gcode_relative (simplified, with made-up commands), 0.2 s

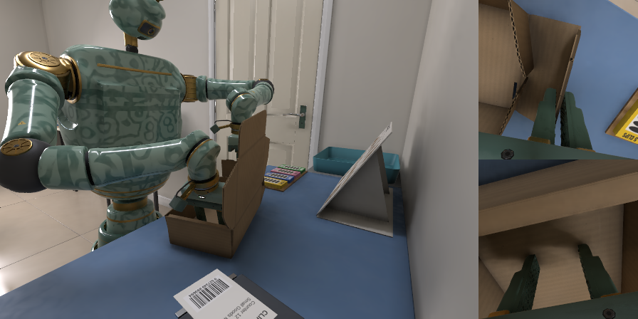R 483 -60 24, -7 29 -95, -97 -26 0, 44. L 434 139 113, -2 7 -100, -26 96 7, 7. Base. Camera 840 -468 328, -55 80 -24, 82 57 2

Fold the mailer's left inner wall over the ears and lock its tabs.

T1 G91 G1 X0.0 Y0.0 Z0.0 A0.0 B0.0 C0.0 S44.4
T2 G91 G1 X5.3 Y-21.3 Z3.9 A0.0 B0.0 C0.0 S0.0
